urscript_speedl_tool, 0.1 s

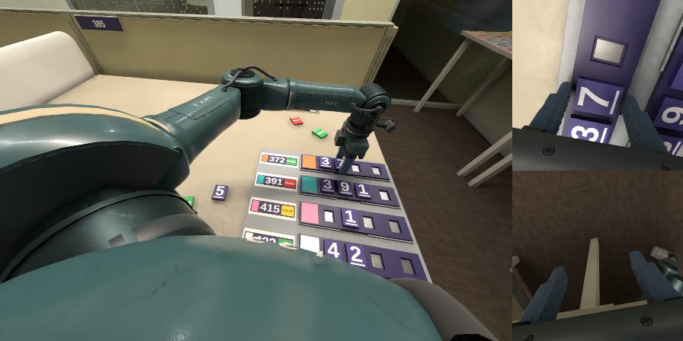R 570 347 110, 1 100 0, -18 0 -98, 72. L 273 426 397, 3 100 -1, -17 0 -99, 58. Base. Head 42 49. Camera 458, 0 76 65, 100 0 0

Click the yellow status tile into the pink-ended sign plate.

speedl(in_tool([0.000, 0.000, 0.000, 0.00, 0.00, 0.00]), a=5) # right
rq_move(89) # right
speedl(in_tool([-0.005, 0.001, -0.042, 0.00, 0.00, 0.00]), a=5) # left
rq_move(110) # left
set_base([0.000, 0.000, 0.00])
set_head([0.00, 0.00])
